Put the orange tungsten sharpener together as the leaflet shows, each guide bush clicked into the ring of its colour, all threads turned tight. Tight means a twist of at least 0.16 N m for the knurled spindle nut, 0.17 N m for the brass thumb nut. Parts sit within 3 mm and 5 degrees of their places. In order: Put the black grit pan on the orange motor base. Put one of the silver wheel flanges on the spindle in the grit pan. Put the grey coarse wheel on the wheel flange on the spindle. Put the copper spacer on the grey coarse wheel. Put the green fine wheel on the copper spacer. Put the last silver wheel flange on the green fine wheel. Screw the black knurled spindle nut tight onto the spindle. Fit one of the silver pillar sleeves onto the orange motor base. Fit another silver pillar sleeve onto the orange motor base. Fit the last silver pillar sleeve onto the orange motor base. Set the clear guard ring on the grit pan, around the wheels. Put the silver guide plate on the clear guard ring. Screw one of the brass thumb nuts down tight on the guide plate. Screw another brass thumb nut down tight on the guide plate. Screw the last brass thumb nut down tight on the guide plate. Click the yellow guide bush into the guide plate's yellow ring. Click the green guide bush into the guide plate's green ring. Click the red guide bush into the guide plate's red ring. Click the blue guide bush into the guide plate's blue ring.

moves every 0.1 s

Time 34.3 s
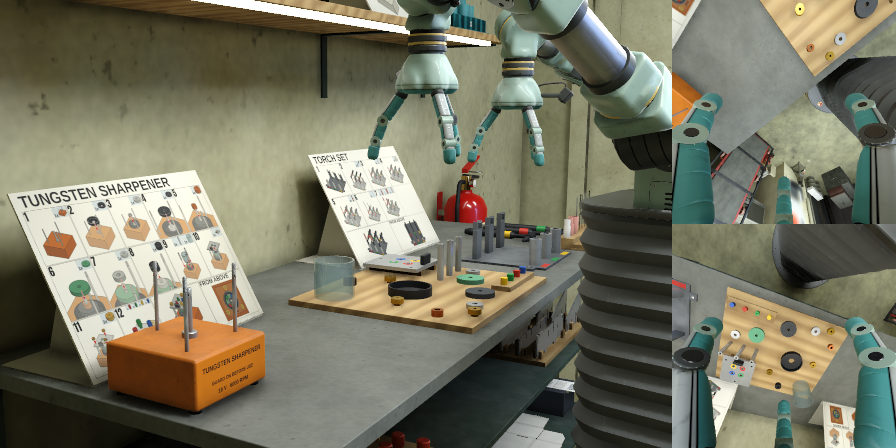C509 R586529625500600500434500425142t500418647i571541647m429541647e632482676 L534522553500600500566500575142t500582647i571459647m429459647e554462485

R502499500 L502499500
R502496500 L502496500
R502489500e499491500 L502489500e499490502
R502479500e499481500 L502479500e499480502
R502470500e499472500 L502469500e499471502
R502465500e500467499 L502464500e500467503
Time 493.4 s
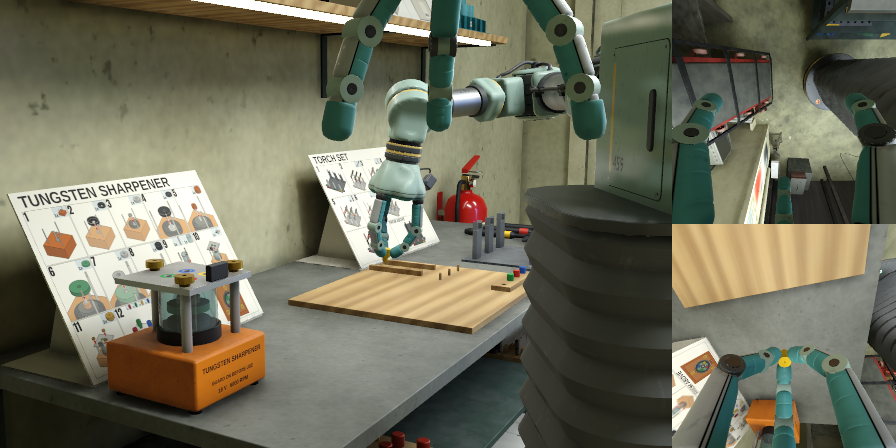C509 R519563570484599502531507405009t500488647i512507646m489506647e588500606 L519504372500600500501500600142t500582647i571459647m429459647e578445334

R452483450e428507486
R452483449501499504500e429503481
R452483449500499504500
R452482449500499504500
R453483450500500504500
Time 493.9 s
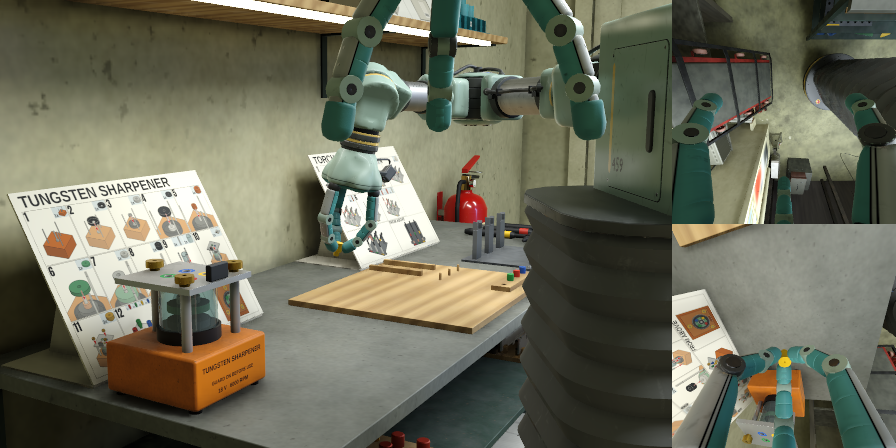C509 R498557550479598502532509406009t500488647i511507646m489506647e561501598 L519504372500600500501500600142t500582647i571459647m429459647e578445334

R452482450501500504500
R452483450501500504500
R452483449501499504500
R452483449500500504500
R453483450500499504500
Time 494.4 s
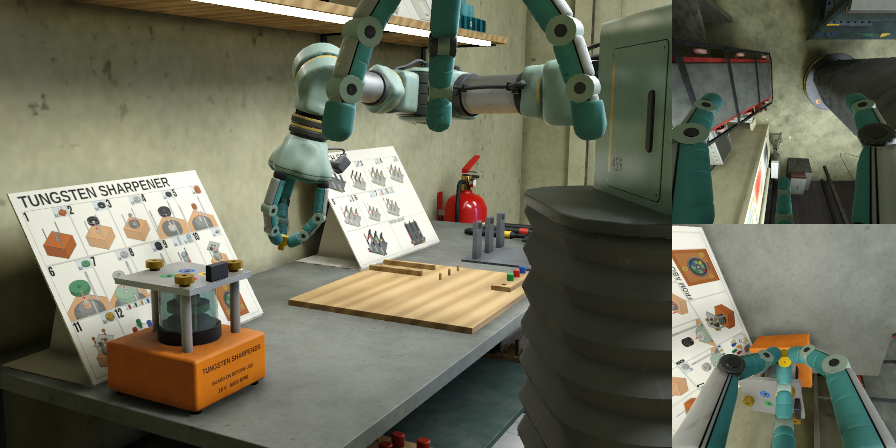C509 R478550530474597503532512406009t500488647i511507646m489506647e536500583 L519504372500600500501500600142t500582647i571459647m429459647e578445334

R453484451500500504500
R455487452500499504500
R460495458500500504500
R468503466
R480514479
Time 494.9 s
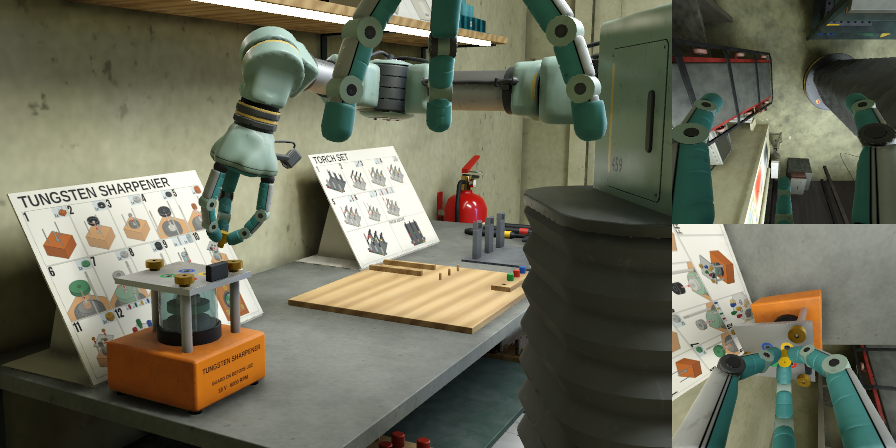C509 R460547511470595504531513406009t500488647i511507646m489506647e520498565 L519504371500600500501500600142t500582647i571459647m429459647e579445334

R489520488500500502500
R496517496
R499510500
hold
hold
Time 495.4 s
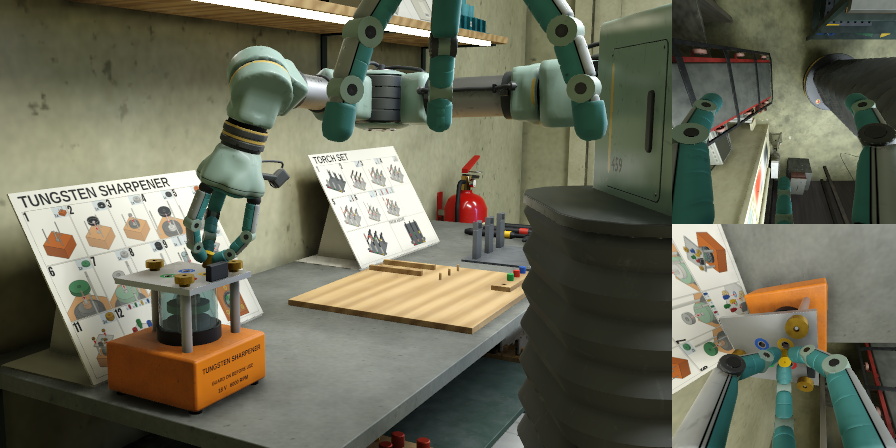C509 R457552508469595504531514406009t500488647i511507646m489506647e518502561 L519504372500600500501500600142t500582647i571459647m429459647e579446334

Ri492495495m508496496
hold
hold
R502499501
Rt500504498i494496497m506497497
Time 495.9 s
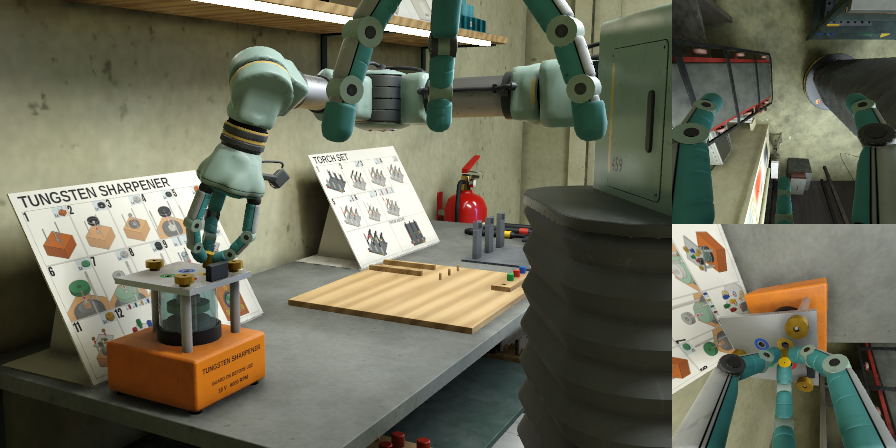C509 R457552508469595504531514406009t500488647i511506646m489506647e518502561 L519504372500600500501500600142t500582647i571459647m429459647e579446334

hold
hold
Rt500505498
hold
hold
hold
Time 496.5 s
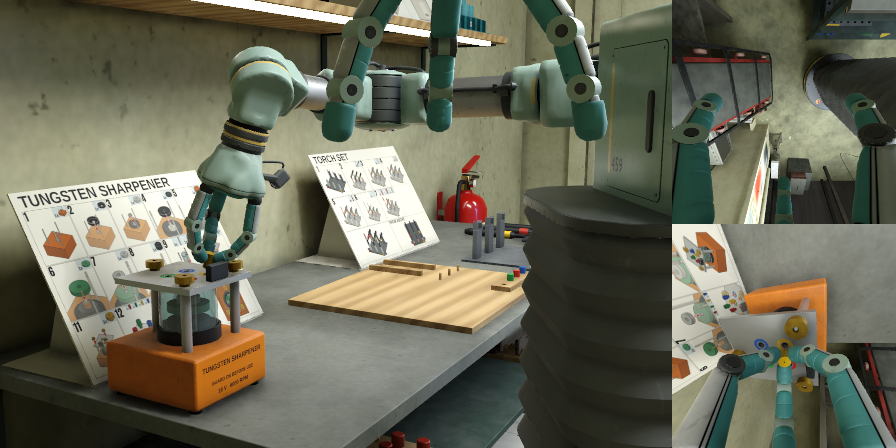C509 R457553508469595504531514406010t500487647i512506646m489506647e518502562 L519504372500600500501500600142t500582647i571459647m429459647e579446334

hold
R502499502
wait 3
R501498501
hold
hold
R501501502
R501504503
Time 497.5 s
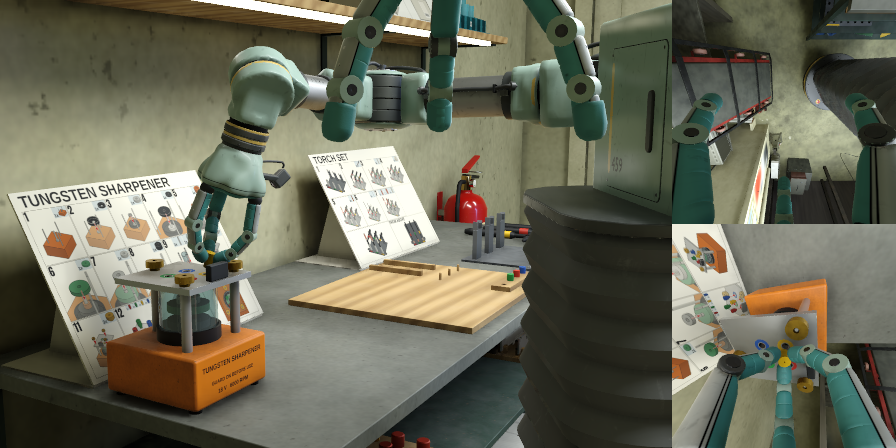C509 R457552508469595504531514406010t500487647i512506646m489506647e519502562 L519504372500600500501500600142t500582647i571459647m429459647e579446334

R501506503
R501506502
R501504501
R502503501
Ri494497497m505497498
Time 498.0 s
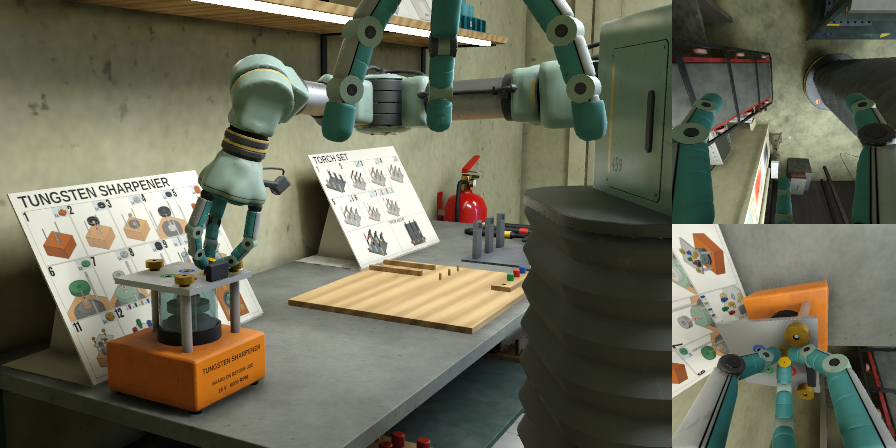C509 R457555509469595504531514406010t500487647i512506646m489506647e519503562 L519504372500600500501500600142t500582647i571459647m429459647e579446334

R503501501500500498500
R501499501500500493500
R498499501499500486500
R496499501498500482500
R495499501497500480500m506496497
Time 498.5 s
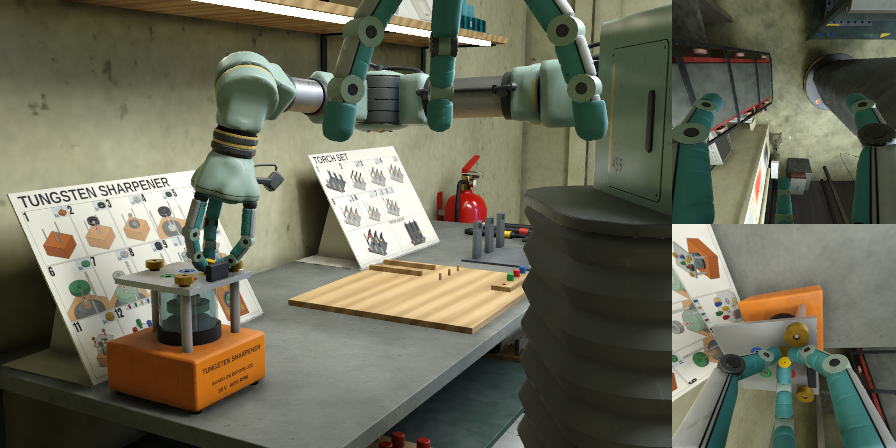C509 R457555509477597503532511406010t500488647i511507646m489506647e517502559 L519504372500600500501500600142t500582647i571459647m429459647e579446334

R496499501497500482500
R496499501497500485500i494496497
R498499501498500490500m507496497
hold
hold
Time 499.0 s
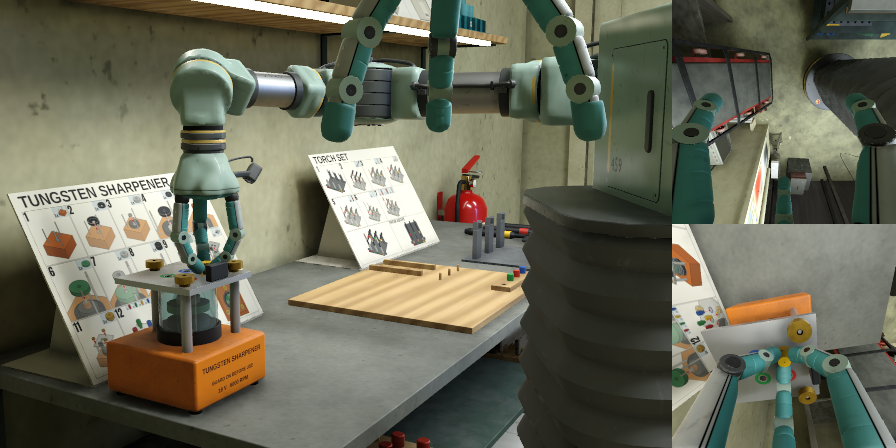C509 R455556509500600499533499406010t500487647i511507646m489506647e513499551 L519504372500600500501500600142t500582647i571459647m429459647e579446334

hold
hold
Rt500503499i497498498m503498498
Rt500501500i499500500m501500500
Rt500498500i501501500m499501500
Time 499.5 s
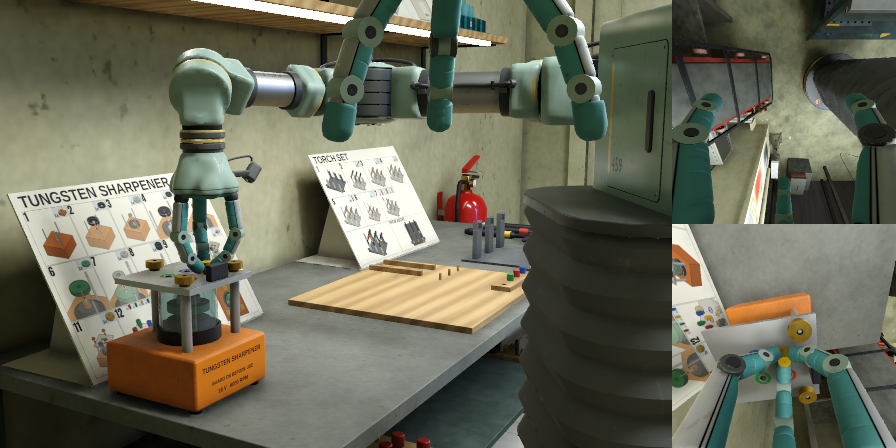C509 R455556509500600499533500406011t500487647i512507646m489506647e513499551 L519504372500600500501500600142t500582647i571459647m429459647e579446334

Rt500497500i502501500m498501500
Rt500496500i504502500m497502500
Rm497502500
Rt500498499i502501500m497502499
hold
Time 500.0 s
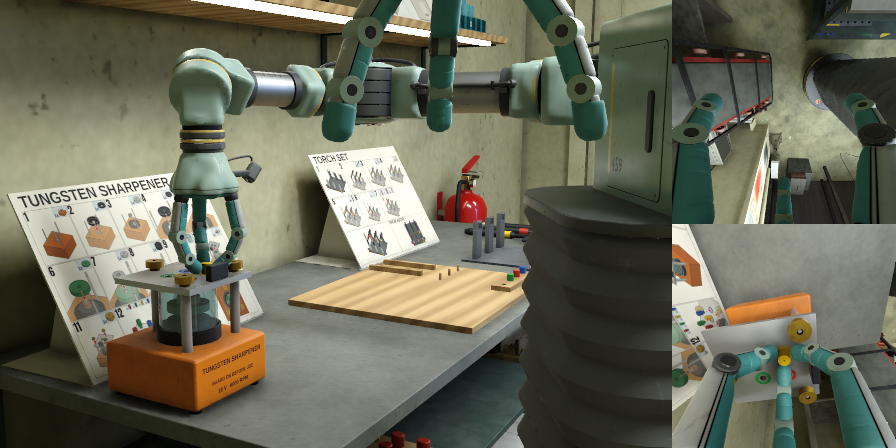C509 R455556509500600499533500406019t500483647i516509646m485508647e513499551 L519504372500600500501500600142t500582647i571459647m429459647e579446334

hold
hold
R502496501
R502493502
R502489502
R502487502
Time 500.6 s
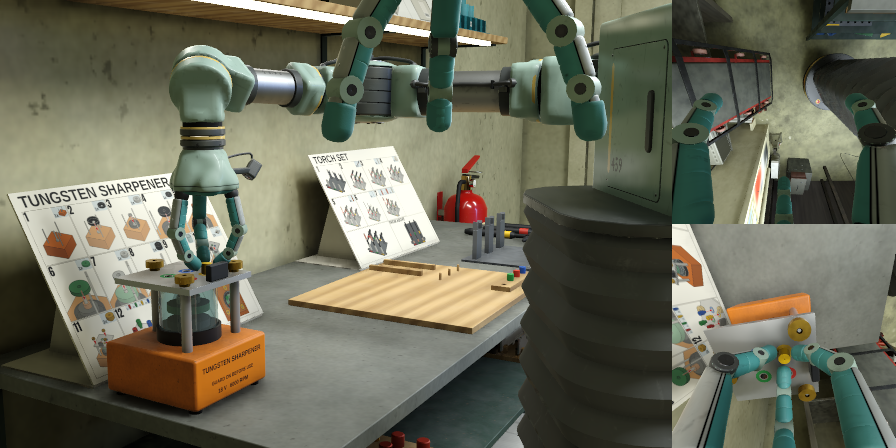C509 R455554509500600499533500406020t500482646i515509646m484509646e513498551 L519504372500600500501500600142t500582647i571459647m429459647e579446334

R502488501
hold
hold
hold
Rt500504500i496498500m504498500
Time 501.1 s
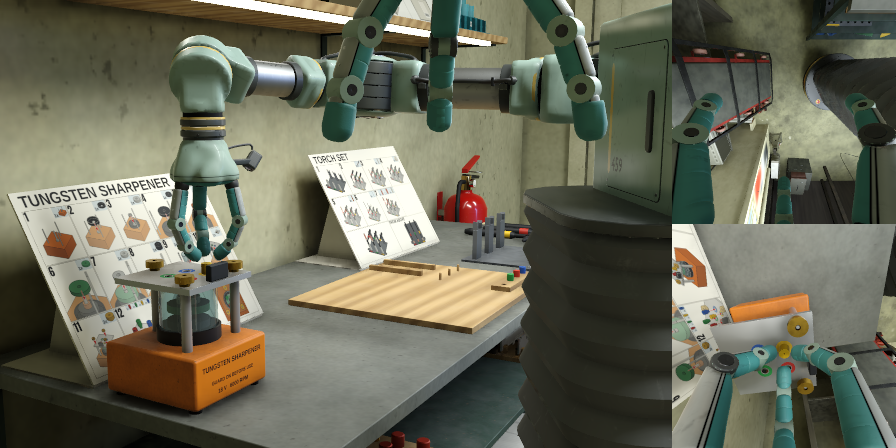C509 R455552509500600499533500406020t500482646i515509646m484509646e513496551 L519504372500600500501500600142t500582647i571459647m429459647e579446334

hold
Rt500504500i496498500m504498500
Rt500504500i496498500m504498500
Rt500504500i496498500m504498500
Rt500504500i496497500m504497500
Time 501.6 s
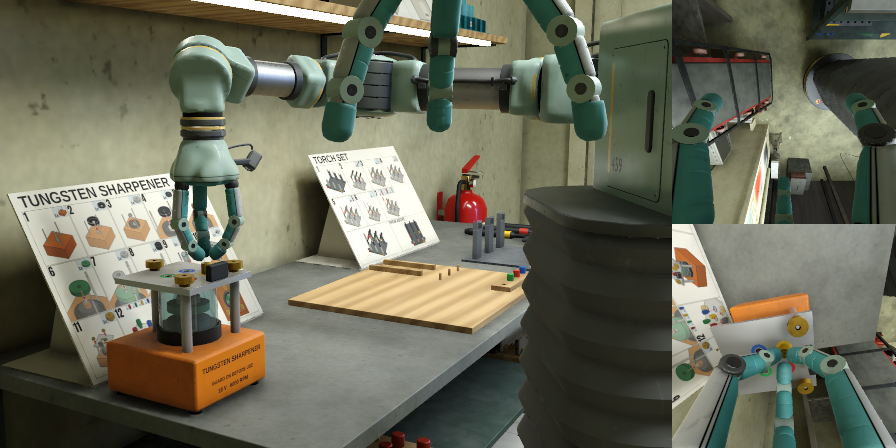C509 R455552509500600499533500406007t500489646i510506647m490506647e513496551 L519504372500600500501500600142t500582647i571459647m429459647e579446334

Rt500504500i496497500m505497500
R501499501t500504500i496497500m505497500
Rt500504500i496498500m505497500
Rt500501500i498499499m502499499
R501500501t500504498i494497497m506496496
R501504501t500505497i493496496m507496496
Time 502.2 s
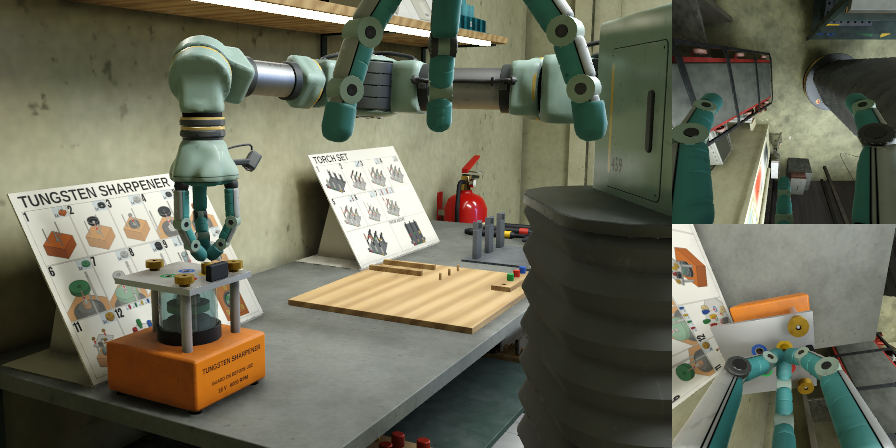C509 R455552509500600499533500406000t500492647i507504647m493504647e513496551 L519504372500600500501500600142t500582647i571459647m429459647e579446334

R502507501t500505498
R502508501
R502508501i494497497
R502511501
R501512502
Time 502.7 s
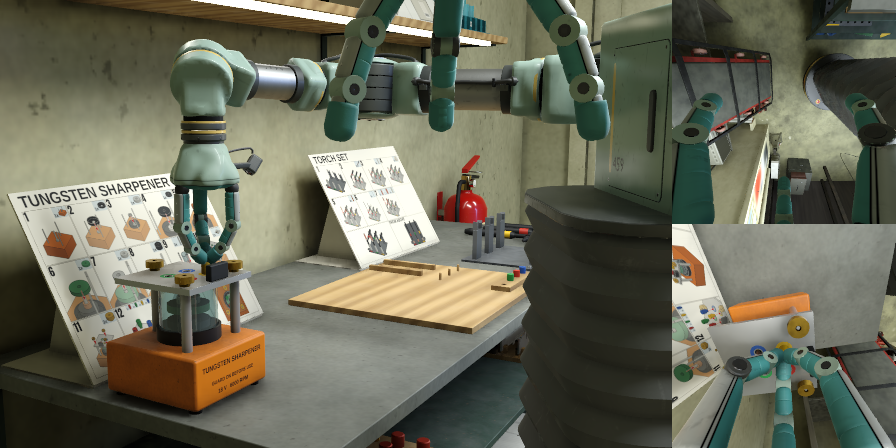C509 R455553509499600499533500406000t500492647i506503647m494503647e513498551 L519504371500600500501500600142t500582647i571459647m429459647e579446334

R501512502
R501509502
R501504502m506498498
R501500502t500504498
R502496502m505499497
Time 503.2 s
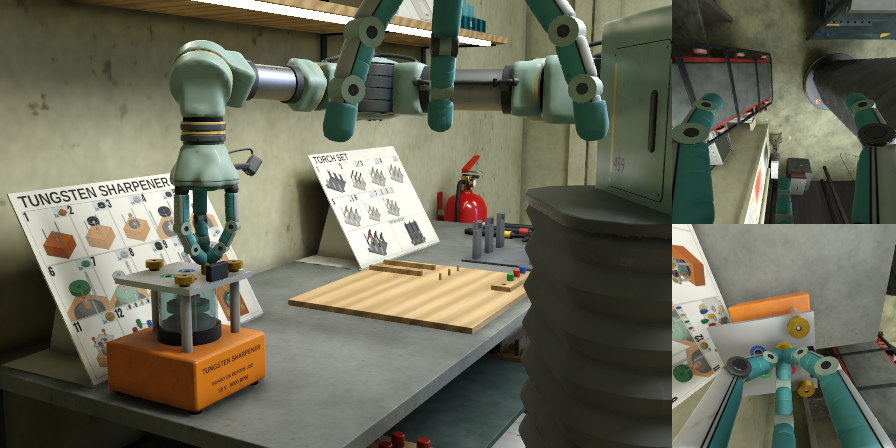C509 R455553509499600499533499406000t500492647i507503647m494503647e513498551 L519504372500600500501500600142t500582647i571459647m429459647e578445334

R502495502t500503498i496499498m504499498
R502495501t500497499i502502499m498502499
Rt500490499i508505499m492505499
Rt500489500i509506500m490506500
hold
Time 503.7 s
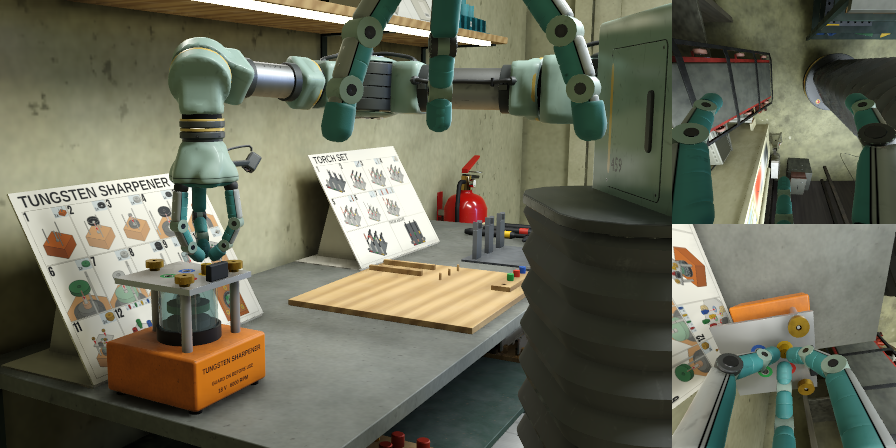C509 R455552509500600499533500406013t500484646i512507646m488507646e513497551 L519504372500600500501500600142t500582647i571459647m429459647e579446334

hold
Ri502501500
Rt500501500
R502501501t500501500
R502504501m501499500
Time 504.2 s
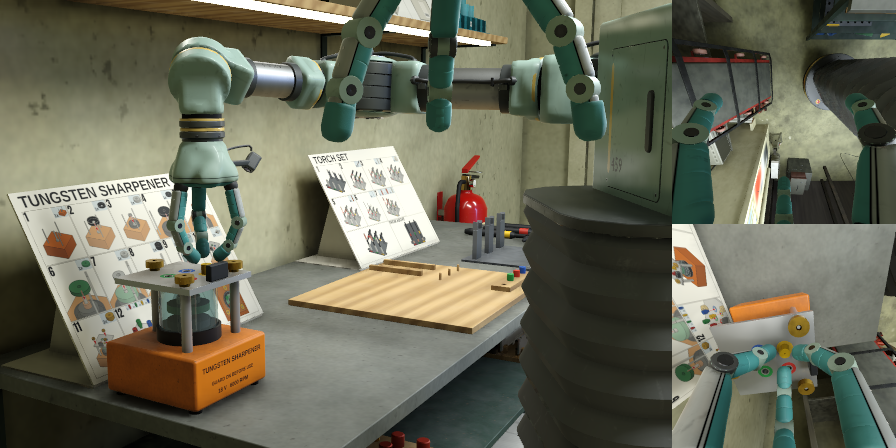C509 R455552509500600499533500406022t500481647i516510647m483510647e513497551 L519504372500600500501500600142t500582647i571459647m429459647e579446334

R502508501
R501510501
R501510501
hold
hold
